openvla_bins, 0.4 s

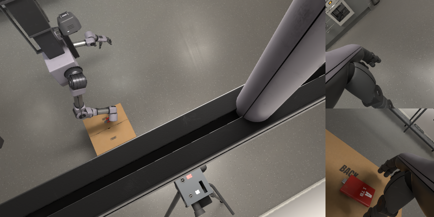R -483 68 2472, 2 38 93, -45 -82 34, 91, tips 15 -6 124, 25 99 126, 5 100 125, -16 100 122, -39 97 106. L -565 -619 2569, 2 38 93, -89 44 -16, 96, tips 15 12 123, 26 -105 124, 5 -106 125, -16 -106 122, -40 -102 103. Base. Camera 2673, -2 -38 -93

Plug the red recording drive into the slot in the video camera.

129 138 152 128 128 128 187 128 137 128 128 122 128 128 123 128 128 122 128 129 122 130 128 128 128 128 128 128 255 128 128 128 128 128 128 128 128 128 128 128 128 128 128 128 128 128 128
